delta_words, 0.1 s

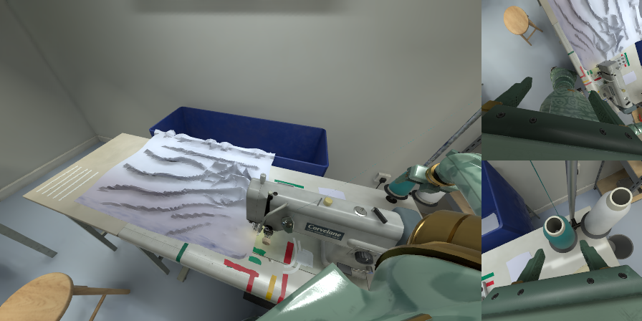R 638 485 405, 24 86 45, 87 1 -49, 68. L -248 -19 106, -5 99 10, 88 0 47, 110. Base. Head -28 42. Camera 673, 0 67 74, 100 0 0

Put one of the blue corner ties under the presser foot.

R left 9 up 17 near 18 ccw 6 tipleft 2 close 8 L away 1 B500500500
